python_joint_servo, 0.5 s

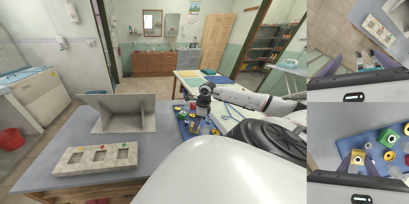R joints 101 123 -107 113 -99 85 -26, 196 -576 50, 0 0 -100, 30 -95 0, 50. L joints 141 23 -111 83 -45 98 -126, 426 112 391, 0 0 -100, 0 -100 0, 128. Torso joints 368. Base. Head -52 34. Camera 125 -70 535, 51 -65 -57, -78 -62 0
right.servo_j([1.762, 2.142, -1.870, 1.974, -1.720, 1.481, -0.456])
right.gripper.move(0.050)
left.servo_j([2.454, 0.395, -1.940, 1.442, -0.785, 1.710, -2.193])
left.gripper.move(0.128)
torso.move(0.368)
base.move(0.000, 0.000, 0.000)
head.move(-0.901, 0.601)

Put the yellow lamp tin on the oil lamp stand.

right.servo_j([1.805, 2.055, -1.746, 2.135, -1.644, 1.656, -0.267])
right.gripper.move(0.040)
left.servo_j([2.453, 0.398, -1.941, 1.447, -0.786, 1.706, -2.192])
torso.move(0.369)
head.move(-0.899, 0.601)
